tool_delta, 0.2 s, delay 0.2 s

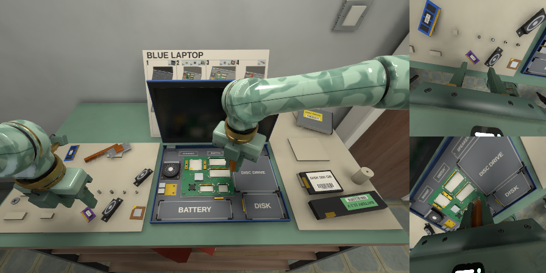R 77 407 272, 0 100 -2, 88 -1 -48, 16. L -300 425 177, 0 100 0, 100 0 -4, 47. Base. Head -1 47. Camera 507, 0 73 68, 100 0 0

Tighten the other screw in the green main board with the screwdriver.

R501501495501501455494 L501500500 B500500500 E499500
